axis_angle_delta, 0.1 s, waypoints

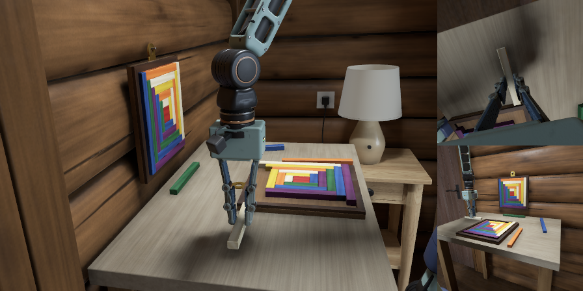R 511 144 48, 0 0 -100, 100 0 0, 19. Base. Camera 375 802 403, 24 -92 -30, -97 -24 -5

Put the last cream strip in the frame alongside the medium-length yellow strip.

position: -0.1 -4.8 2.4; gripper: 1.4
base: 0.0 0.0 0.0
